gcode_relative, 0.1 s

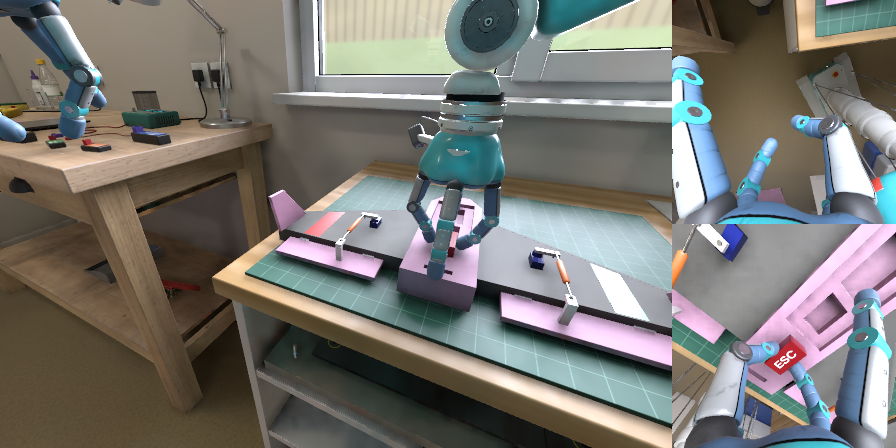R 477 -119 55, -1 0 -100, -40 -92 0, 21, tips 0 -17 123, 88 0 115, 0 17 123, -88 0 115. L 398 253 196, 0 0 -100, 24 -97 0, 26, tips 0 20 123, 96 0 108, 0 -19 123, -93 0 111. Base. Head 2 28. Camera 168 4 231, 89 4 -46, 4 -100 0

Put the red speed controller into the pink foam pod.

T1 G91 G1 X0.0 Y0.0 Z0.0 A0.0 B0.0 C0.0 S5.9
T2 G91 G1 X0.0 Y0.0 Z0.0 A0.0 B0.0 C0.0 S25.6
